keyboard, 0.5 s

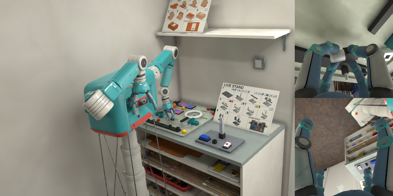R -78 508 1295, 0 100 0, 53 0 85, 126, tips 0 -73 123, 72 0 123, 0 72 123, -72 0 123. L 77 907 2012, 17 98 -13, 86 -9 50, 24, tips 0 18 122, 20 0 122, 0 -19 122, -19 0 122. Base. Camera 961, -4 34 94, 99 11 0

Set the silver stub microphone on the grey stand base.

L> d88 r26 s92 k16 q20 x15
